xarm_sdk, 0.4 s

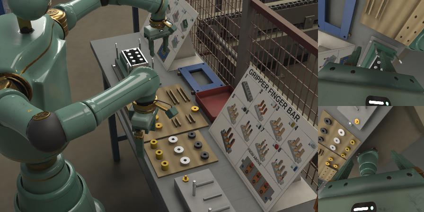R 472 -246 219, -1 -1 -100, -17 -98 1, 110. L 450 382 156, 0 -1 -100, -81 -59 1, 55. Base. Camera 607 -1144 1041, -8 79 -61, 100 9 -2
right.set_servo_cartesian([471.6, -245.6, 219.4, 179.6, 0.2, -9.9])
right.set_gripper_position(850)
left.set_servo_cartesian([450.4, 382.2, 155.6, 179.7, -0.5, -53.8])
left.set_gripper_position(426)
base.move(0.0, 0.0, 0.0)

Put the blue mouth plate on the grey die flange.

right.set_servo_cartesian([471.5, -245.5, 219.6, 179.7, 0.2, -9.9])
left.set_servo_cartesian([465.4, 381.5, 156.3, 179.8, -0.8, -35.5])
